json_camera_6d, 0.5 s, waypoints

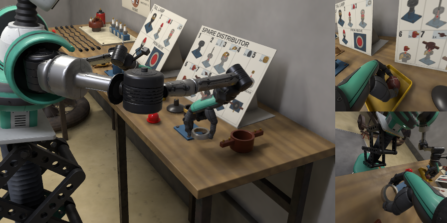R 102 67 1231, 0 91 42, -90 -19 40, 51, tips 15 13 124, 24 79 125, 6 80 125, -10 43 55, -22 42 51. L -53 -88 1624, 42 87 24, -33 40 -86, 21, tips 15 -21 124, 16 -69 125, 7 -45 63, -10 -43 56, -22 -42 51. Base. Camera 646, 1 -90 -43
{"right": {"position": [0.102, 0.067, 1.231], "rotation": [-0.440, 0.379, -0.814, -0.898, -0.189, 0.397], "gripper": 0.051, "thumb": [0.015, 0.013, 0.124], "index": [0.024, 0.079, 0.125], "middle": [0.006, 0.080, 0.125], "ring": [-0.010, 0.043, 0.055], "little": [-0.022, 0.042, 0.051]}, "left": {"position": [-0.053, -0.088, 1.624], "rotation": [0.842, -0.283, -0.460, -0.334, 0.396, -0.855], "gripper": 0.021, "thumb": [0.015, -0.021, 0.124], "index": [0.016, -0.069, 0.125], "middle": [0.007, -0.045, 0.063], "ring": [-0.010, -0.043, 0.056], "little": [-0.022, -0.042, 0.051]}, "base": [0.000, 0.000, 0.000]}

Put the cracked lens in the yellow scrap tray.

{"right": {"position": [0.102, 0.067, 1.232], "rotation": [-0.440, 0.379, -0.814, -0.898, -0.189, 0.397], "gripper": 0.036, "thumb": [0.019, 0.052, 0.113], "index": [0.022, 0.059, 0.121], "middle": [0.006, 0.059, 0.119], "ring": [-0.010, 0.043, 0.055], "little": [-0.022, 0.042, 0.051]}, "left": {"position": [-0.053, -0.087, 1.625], "rotation": [0.843, -0.281, -0.460, -0.334, 0.396, -0.855], "gripper": 0.029, "thumb": [0.014, -0.015, 0.124], "index": [0.016, -0.076, 0.125], "middle": [0.007, -0.044, 0.066], "ring": [-0.010, -0.042, 0.058], "little": [-0.021, -0.040, 0.052]}, "base": [0.000, 0.000, 0.000]}
